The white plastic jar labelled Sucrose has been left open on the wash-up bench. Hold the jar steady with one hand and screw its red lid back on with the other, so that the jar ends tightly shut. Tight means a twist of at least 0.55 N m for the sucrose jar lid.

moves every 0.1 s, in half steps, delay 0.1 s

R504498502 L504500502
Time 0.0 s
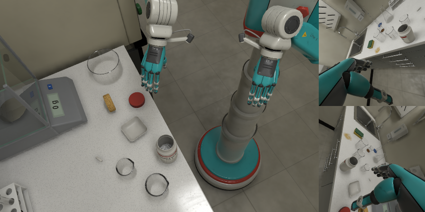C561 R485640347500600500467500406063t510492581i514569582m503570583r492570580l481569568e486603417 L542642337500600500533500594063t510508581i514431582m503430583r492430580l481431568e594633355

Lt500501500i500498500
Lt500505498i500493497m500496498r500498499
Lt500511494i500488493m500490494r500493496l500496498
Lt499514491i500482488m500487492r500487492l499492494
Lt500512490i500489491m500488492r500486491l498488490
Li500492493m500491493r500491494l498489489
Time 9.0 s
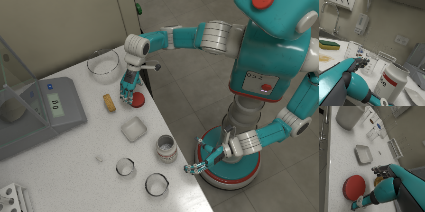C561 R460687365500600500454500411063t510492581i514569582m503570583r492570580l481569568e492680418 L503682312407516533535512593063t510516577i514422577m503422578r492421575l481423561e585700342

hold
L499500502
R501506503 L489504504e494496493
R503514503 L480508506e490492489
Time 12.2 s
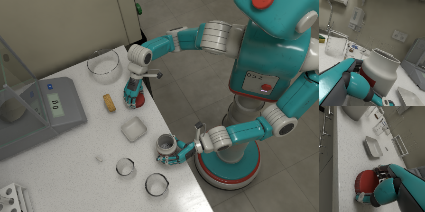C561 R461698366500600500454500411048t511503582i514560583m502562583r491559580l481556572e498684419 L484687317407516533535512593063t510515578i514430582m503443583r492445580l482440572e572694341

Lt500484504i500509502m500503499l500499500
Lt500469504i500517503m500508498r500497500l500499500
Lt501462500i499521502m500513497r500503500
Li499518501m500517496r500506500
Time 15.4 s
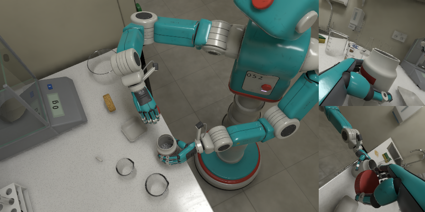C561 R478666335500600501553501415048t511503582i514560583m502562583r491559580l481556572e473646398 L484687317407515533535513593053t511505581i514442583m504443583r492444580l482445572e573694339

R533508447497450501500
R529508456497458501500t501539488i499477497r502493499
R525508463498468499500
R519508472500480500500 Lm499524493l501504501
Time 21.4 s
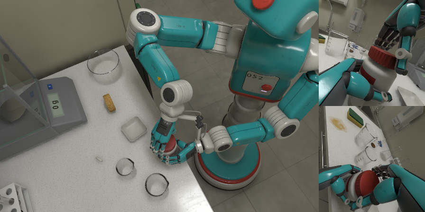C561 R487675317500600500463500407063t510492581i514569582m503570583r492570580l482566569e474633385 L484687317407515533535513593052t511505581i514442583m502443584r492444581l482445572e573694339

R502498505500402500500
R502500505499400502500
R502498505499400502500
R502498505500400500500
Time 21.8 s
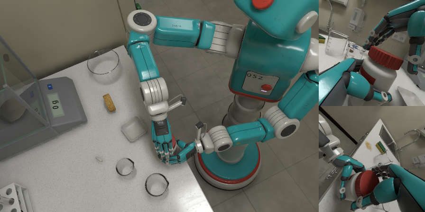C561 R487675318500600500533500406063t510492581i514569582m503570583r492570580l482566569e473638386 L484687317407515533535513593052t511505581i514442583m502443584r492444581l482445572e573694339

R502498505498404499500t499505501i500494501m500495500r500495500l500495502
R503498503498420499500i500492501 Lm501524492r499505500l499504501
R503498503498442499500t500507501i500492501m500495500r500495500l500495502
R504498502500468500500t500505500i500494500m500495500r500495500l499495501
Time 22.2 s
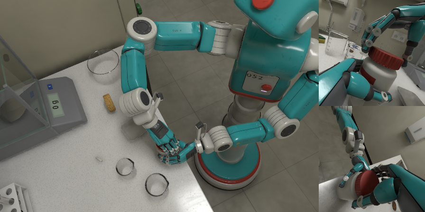C561 R487675319500600500582500443058t510496582i514563583m503566583r492566580l482560571e473637378 L484687317407515533535513593052t511505581i514442583m503443584r492444581l481445572e573694339

R503500503499490502500t500504500i500495500m500495500r500495500l499496500 Lr500505500l500502500
Rt500499500i501500500m500495500r500495500l499497500
Ri500501500m500495500r500495500l500500499
R504498502500502500500t500516500i500491500m500496500r500495500l500503499
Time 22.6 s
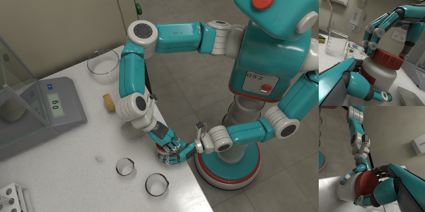C561 R487675319500600500587500450053t510498582i514561583m503562583r492560580l482554573e474637378 L484687317407515533535513593052t511505581i514442583m503443584r491444581l482444572e573694339

R504498502500506500500t502532496i500483499m500492499 Lt497461497l500504501
R504498502500524500500t503543489i500477497m500488499r500494500
R504500502502546501500t503541489i499478497m500487498r500493500
R504500500502572501500l499502499 Lr501505500l500502500
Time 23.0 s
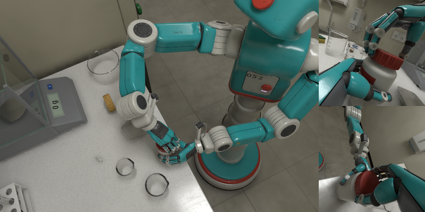C561 R487675319500600500583500444048t510501582i515559583m503561583r491558580l483554573e473637379 L484687317407515533535513593052t511505581i514442583m503443584r491444581l482444572e573694339

R505502498500592500500i498478497m500486498l499501499e496506538
R505502498499604502500r501493500l499501499
R503502497500606500500i499477496m501486498l499502499
R503502497500606500500
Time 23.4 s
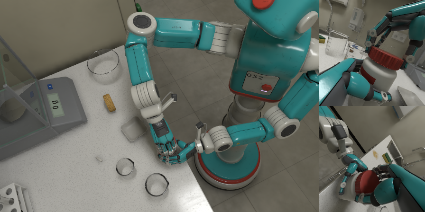C561 R487675318499600500526500403048t510502583i514559583m502561583r491558580l482553573e473637387 L484687317407515533535513593052t511505581i514442583m503443584r492443581l482444572e573694339

R502502496500606500500
R501502498500606500500e514464460
R501500498500604500500
R501500498500590500500
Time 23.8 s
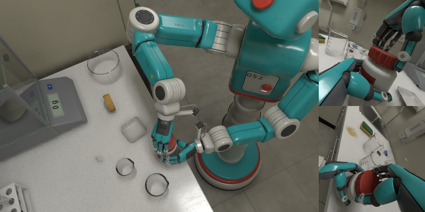C561 R487675317501600500452500412048t510502583i515559583m503561583r491558580l482554573e476629380 L484687317407515533535513593052t511505581i514442583m503443584r492443581l482444572e573694339

R500500500501574503500
R500500500502564501500e519486454
R499500502500556500500
R499500502500550500500t510540489i497479497l500501499
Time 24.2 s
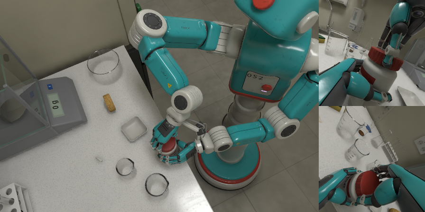C561 R487675316500600500417500444048t505502582i516558583m504561583r492559580l482555573e479625373 L484687317407515534536513593052t511505581i514442583m503444584r492444581l482444572e573694339

R500500504500546500500t514540489r500492500l500501499 Ll500504501
R500500504500542500500t517541489i496480497m498486498l500502500
R500500504501538498500t517540488
R501500503503534499500t519541488 Lm500522493l500502500
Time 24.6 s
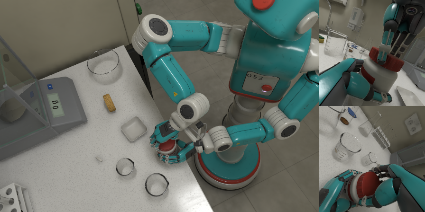C561 R486675316499600499404499473047t502502582i517556583m505561583r493561580l482556573e482624367 L484687317407515534536513592052t510506581i514443583m503444584r492444581l482444572e573694339

R503502503503528499500
R503500503
R502500505500508500500m497485498
Lt499460498l500503501
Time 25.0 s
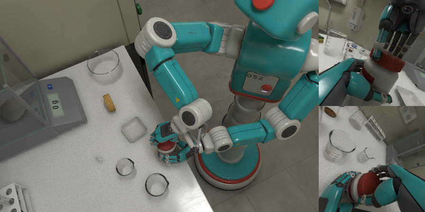C561 R486675316500600500401500489046t504503582i516556583m505561583r493561580l481558572e484623364 L484687318407515535537513592052t510506581i515443583m504445585r492444581l482445572e573694338

hold
hold
R503502503501514498500 Lt499460498i499515498m500521492l500501500
R503502503501524498500
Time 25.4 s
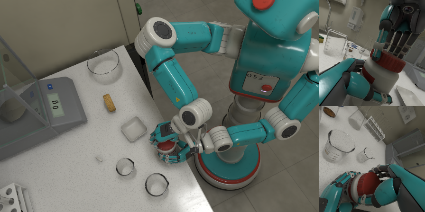C561 R486675316499600500401499490046t505503582i516556583m504561583r493561580l481558573e485623364 L484687318408515535537513592053t510507581i515444583m504445585r492444581l482445573e574694338

R503500503501522498500
R503502503501516498500 L503502497497494501500
hold
hold
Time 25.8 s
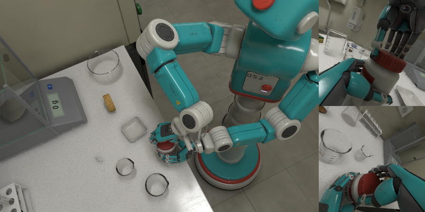C561 R486675316499600499400499500045t505503582i516555583m504561583r493562580l481558572e486623362 L485687318407515535537513592053t510507581i515444583m505446585r492444581l482445572e574694338

R502502505501514498500t517540487i496482496m497485498r498491500l502498500 Lt500460499i498514499m499520493
R502502505501524498500
R503502503501522498500
R505504504501516498500t500530484i499477494m499478496r500489500l504496501
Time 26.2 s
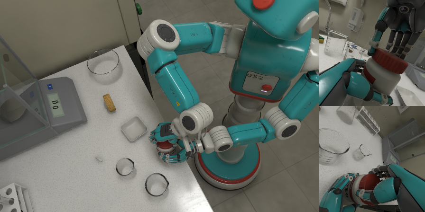C561 R486675316499600499400499509018t522526579i513551582m503558582r491560580l482557572e487623361 L485687318407515534536514592053t510509580i514446584m506447585r492445581l482446572e574694339

Rt492514492i500476493m500481497r501494500l500498500 Lt502453497i499515497m497516494r500505499
Rt492503500m501483497r501495500l499500500
Rt494497504i500481493r500495499l498502500
Rt496498503m500486496r500495499
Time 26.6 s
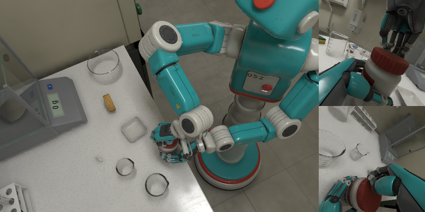C561 R485675316498600499401498514000t517544570i513544582m503550583r492554580l483554573e487623360 L486687318407514533535514592053t509510580i514447583m505447584r493445581l482446572e574695339

Rt497499501r500495499
Rr500495500
R502500501500500500500 L502498501500500500500
hold
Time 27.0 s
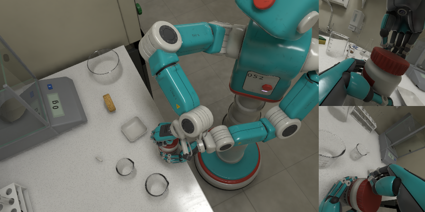C561 R485674316498600499401498514000t517543571i512543582m503549582r492552580l482557573e487623360 L486687318407514533535515592053t509510580i515447583m504447584r493446581l482446572e574695339

R505500504t497504498i502481492m500487496r500495499
Rt497505497m500488496r500495499 L499500502
Rt497506497
Ri501483492m500488496r500496500
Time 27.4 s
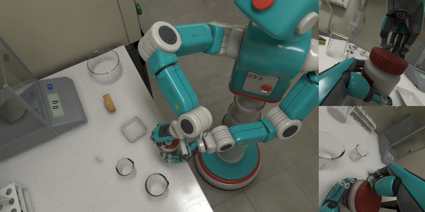C561 R484674315497600499401497514000t517542572i512538581m503544582r492547580l482557573e487623360 L486687318407514533535515592053t508508580i514446583m504446584r493445581l482446572e575695339

hold
Rt495499502i501488496m501491498r500497500 Lt504455498i499516498m499517494
Rt493490506i500495498m501494498r500498500l500501500
Rt492482508i500501500m500496499r500499500l500502499
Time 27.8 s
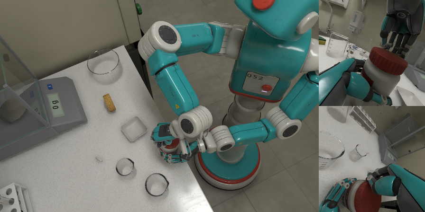C561 R484674315497600499401497514000t519540573i513537582m503544583r492547580l482557573e487622360 L486687318407514533535515592053t509508581i514445583m504446584r493444581l482446572e575695339

hold
Rt493489506i500497499m499494499
R505500502t494490506i500497499m500495499
R503498503t493479509i501509503m500505501r500506501l500505498
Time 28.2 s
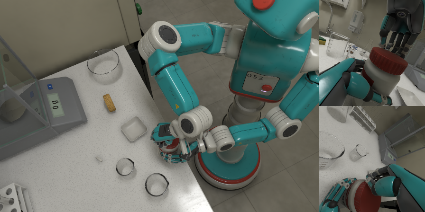C561 R484674315497600499401498514000t518537574i513538582m503545583r492548581l482557573e487622360 L486687318407514533535515592053t509508581i514445583m504446584r493444581l482446572e575695339

R500496504t492463509i501522503m500516501r500515501l500507498e493510501
R498490505t492458506i501530500m500524499r500518500l500510496e489512504
R498488505t490456500i500522497r500515499l500507497e492508503
R499484506t488457493r500509498l500505497
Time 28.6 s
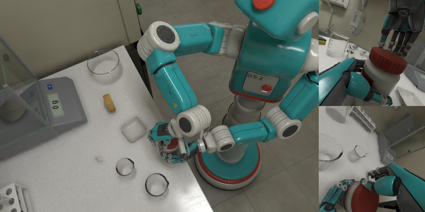C561 R483673315498600499401498515026t521523583i514558585m503560585r492561582l482564570e486623361 L486687318407513533535515592053t509508581i514445583m504445584r493444581l482446572e575695340

R500476504t487467489 Li499518497m499519494l500501500
R498464505t492487494 Lt501458497i500521496m500521493r500507499l500502500
R494458508500496500500t499504502l499502499
R490458513500490500500t502508504 Lt498459497l501502500
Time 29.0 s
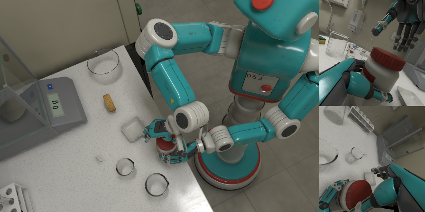C561 R482668316498600499401498514063t508483577i514567583m503570583r491570580l482567568e485622363 L485687317407514533535515592052t511506582i513443583m502444584r492444581l481446572e574695340

R484462517500482500500t502507503
R479466521501472498500
R475472526501464498500 Lt497459497l500503500
R473480530501462498500
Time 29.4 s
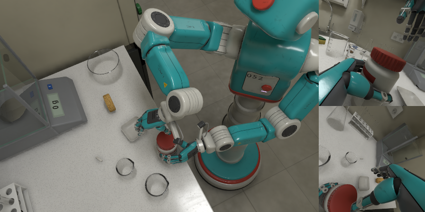C561 R478660319499600499400499501063t509491581i514567583m503570583r491570580l481569568e483620370 L485687317407514533535514592052t511506582i513443583m502444584r491444580l481446572e574695340

R473484531500462500500 Lt496459497
R473486530500462500500
R477490527502462501500
R480492524503464499500
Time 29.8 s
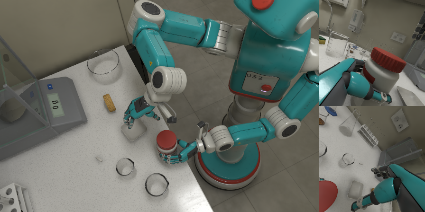C561 R472656325500600499404500473063t509492581i514568583m503570583r491570580l481569567e478625383 L485687318407514533535514592052t509506581i513443583m502444584r491443580l481446572e574695339

R484492521501468498500
R488494517500476500500 Lt496460497l501504500
R493496510500484500500
hold
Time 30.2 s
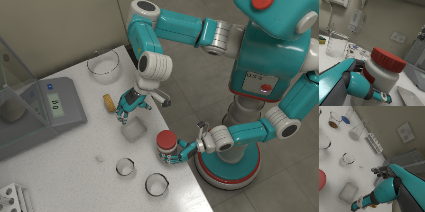C561 R468655329501600500412500452063t509492581i514568583m503570583r491570580l481569567e475630390 L485687318407514533535514592052t509506581i513443583m502444584r491443580l481446572e574695339

R501498503500498500500
hold
R504498502 Lt495460497l500505501
hold
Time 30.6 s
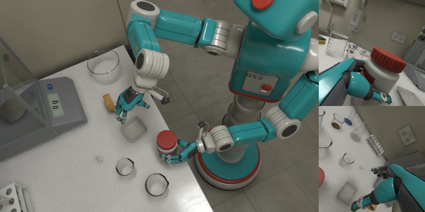C561 R467655330501600500414501449063t509492581i514568583m503570583r491570580l481569567e475631391 L486687317407514533535514593053t509506581i513444583m502444584r491443580l481446572e574695339

L502500501500500500500
L502500501503500499500t495460497i501520497r501508499l501503500
L502500501503500497500
L503500499503500497500e499494488
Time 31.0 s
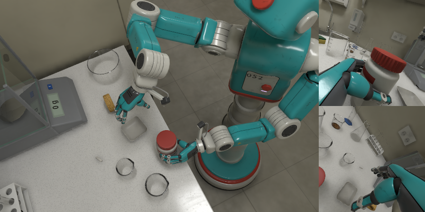C561 R467655330501600500414501449063t509492581i514568583m503570583r491570580l481569567e475631391 L485687317407515533535513593053t508506581i513444583m502444584r491443580l481446572e574694339

L501500498503500497500e500492485
L503500499503500497500t496466500i500517498m501518495r501506500l500503500e499494488
Lt497486502i500507500m501508499r500503500l500501500e500494491
Lt500501500i500499500m500499500r500499500l500499500
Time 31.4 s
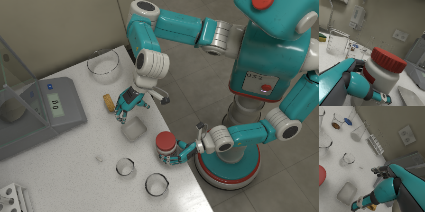C561 R467655330501600500414501449063t509492581i514568583m503570583r491570580l481569567e475631391 L485687317407516534535509593053t508507581i513444583m503444584r492443580l481446572e574694337

Lt500503498i500497500m499497499r500497500l500498500
Lt499504497i500496500m499495499r500495500l500495500
Lt499509495i500483496m499479495r500482496l500486495
Lt500513491i500479492m500479494r500480494l499481490
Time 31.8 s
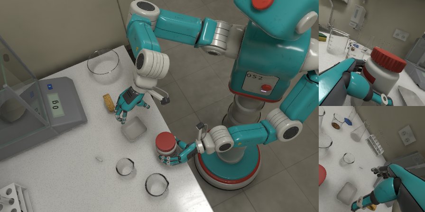C561 R467655330501600500414501449063t509492581i514568583m503570583r491570580l481569567e475631391 L485688317407516534535509593060t509510580i513440583m503441584r492440581l481443572e575694337

Lt501508495i501485493m500486494l500484489
Lt501502499m500494496l500491493
Lt501500501m500498498
Lr500499499
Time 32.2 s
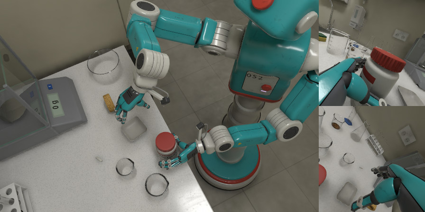C561 R467655330501600500414501449063t509492581i514568583m503570583r491570580l481569567e475631391 L485687317407516534535509593063t509520574i514421576m502421578r491421575l481423561e575694337

hold
hold
Le500494489
hold
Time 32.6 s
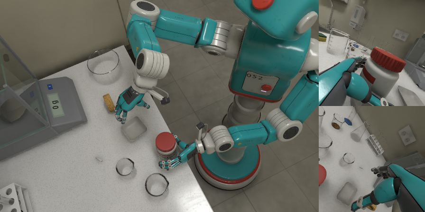C561 R467655330501600500414501449063t509492581i514568583m503570583r491570580l481569567e475631391 L485687317407516534535509593063t510518576i514420576m502420577r491420574l481422560e575694337

hold
hold
L504498502
Le501494487
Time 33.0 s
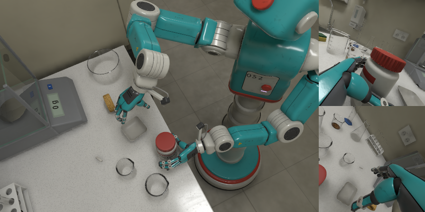C561 R467655330501600500414501449063t509492581i514568583m503570583r491570580l481569567e475631391 L485687317407516534535509593063t510518576i514420576m502420577r491420574l481422560e575693336

L511496500
L520496496
L531494494
L541490492
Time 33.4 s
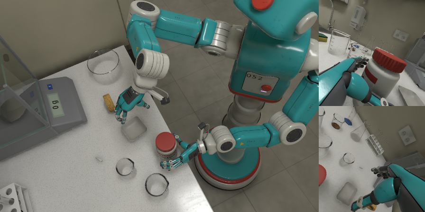C561 R467655330501600500414501449063t509492581i514568583m503570583r491570580l481569567e475631391 L487687316407516534535509593063t510518576i514420576m502420577r491420574l481422560e577693334

L548486491
L551484490e544494476
L548482491e542492475
L546478490
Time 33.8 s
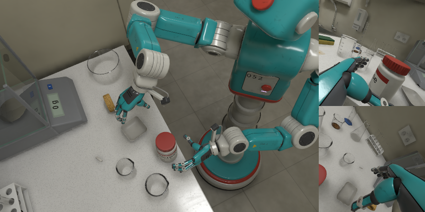C561 R467655330501600500414501449063t509492581i514568583m503570583r491570580l481569567e475631391 L497684314407516534535509593063t510518576i514420576m502420577r491420574l481422560e588693329

L543476493
L537478495
L530484496
L523488497
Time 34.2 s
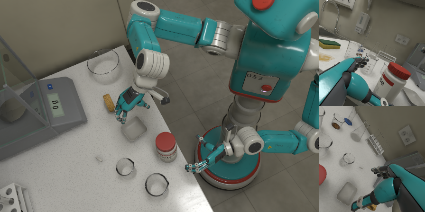C561 R467655330501600500414501449063t509492581i514568583m503570583r491570580l481569567e475631391 L505680312407516534535509593063t510518576i514420576m502420577r491420574l481422560e595692326

L513492499
hold
hold
hold
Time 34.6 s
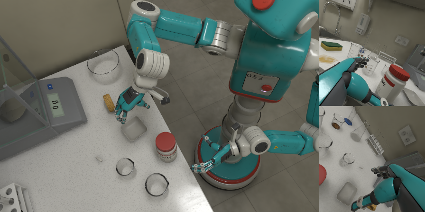C561 R467655330501600500414501449063t509492581i514568583m503570583r491570580l481569567e475631391 L507679312407516534535509593063t510518576i514420576m502420577r491420574l481422560e596692326

hold
hold
hold
hold
